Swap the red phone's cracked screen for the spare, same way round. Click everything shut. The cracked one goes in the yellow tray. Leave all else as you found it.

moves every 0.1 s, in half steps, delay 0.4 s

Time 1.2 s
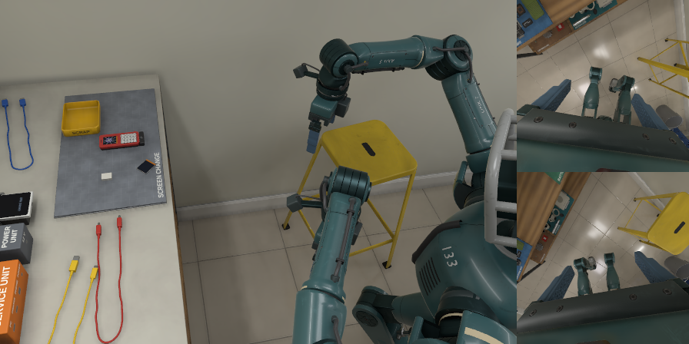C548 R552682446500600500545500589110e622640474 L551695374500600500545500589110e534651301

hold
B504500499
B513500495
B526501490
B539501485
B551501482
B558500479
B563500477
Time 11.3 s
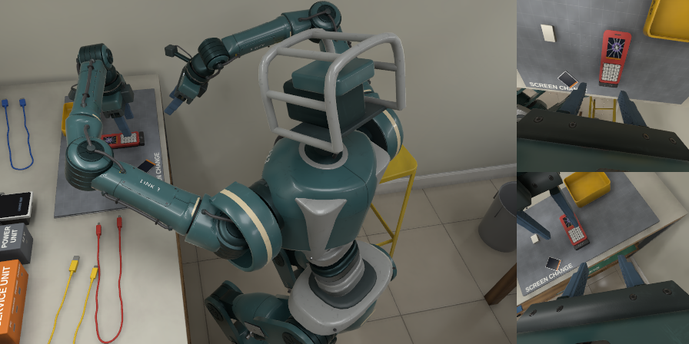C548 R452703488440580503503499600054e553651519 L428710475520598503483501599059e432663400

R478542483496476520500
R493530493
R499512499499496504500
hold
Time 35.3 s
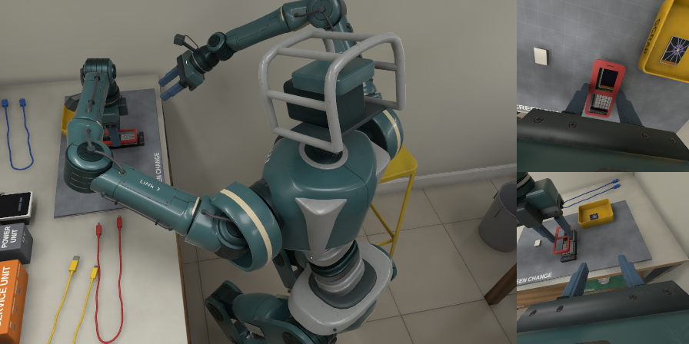C548 R446704508423561482478500597055e554634508 L420720475500600500478500598049e432664401

hold
L500504500499502501500
L500506500
L500510500500500500500
L500510500
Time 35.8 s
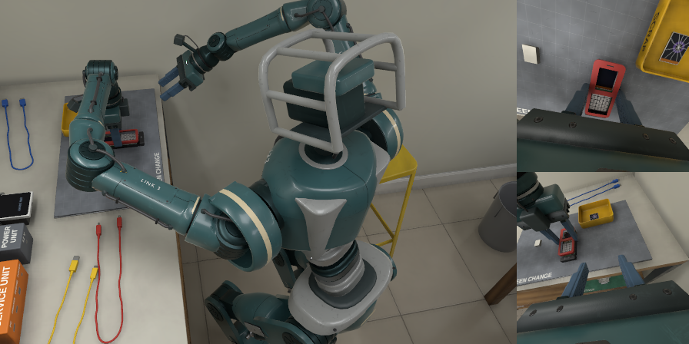C548 R446704508423561482478500597055e554634508 L420721475500600500478500598049e432664401

L500508500
L500506500
L500504500
hold
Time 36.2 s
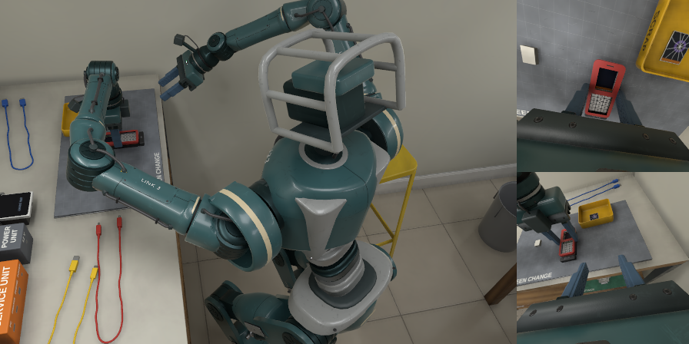C548 R446704508423561482478500597055e554634508 L420723476499600500479500598049e432665401

hold
L500508500
L500516500
L500522500
L500528500
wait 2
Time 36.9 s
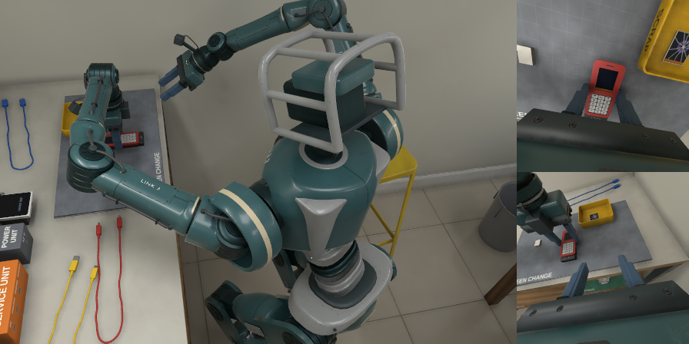C548 R446704508423561482478500597055e554634508 L420723476499600500479499598049e432665401

L500518500
L500508500
L500504500
L500502500
hold
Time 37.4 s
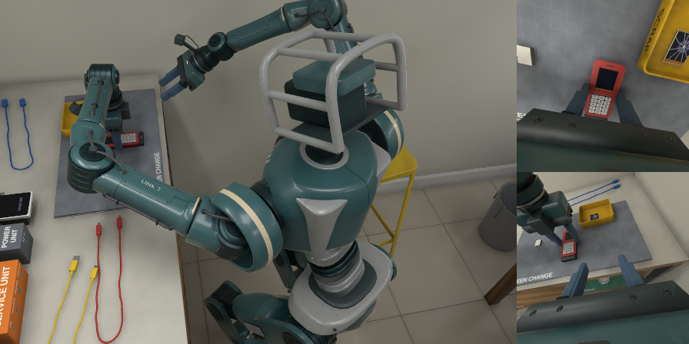C548 R446704508423561482478500597055e554635508 L420724476499600501479499598049e431666401

hold
L500500500500500500510
L500500500500500500509
hold
hold
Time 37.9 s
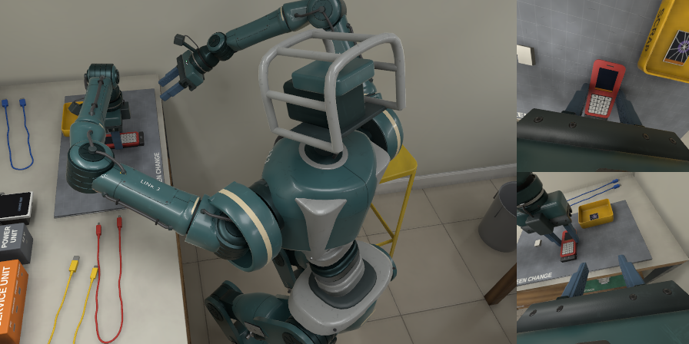C548 R446704508423561482478500597055e554635508 L420724476499600500479500598049e431666401

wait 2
L500492500
L500478500
L500460500
L500446500
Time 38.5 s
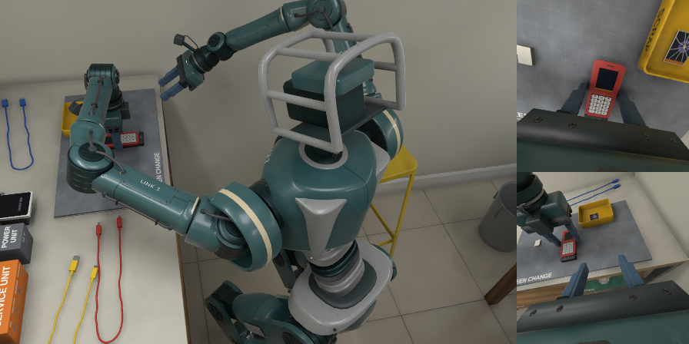C548 R446704508423561482478500597055e554634508 L420724475499600500479500598058e431666401

L500434500e512468505
L501424501e516462506
L503426500
L501436499
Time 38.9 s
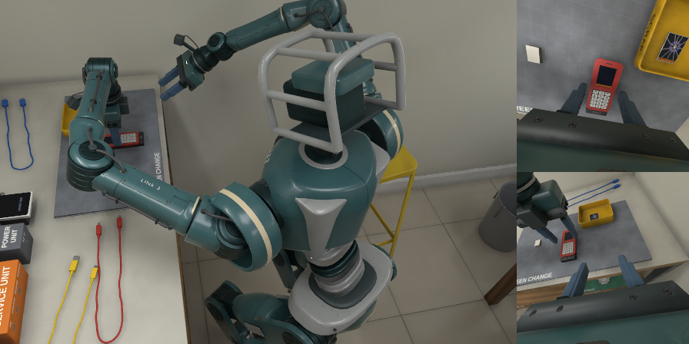C548 R446704508423561482478500597055e554634508 L420716475499600500479500598058e432663401

L500458500
L500480500
hold
hold
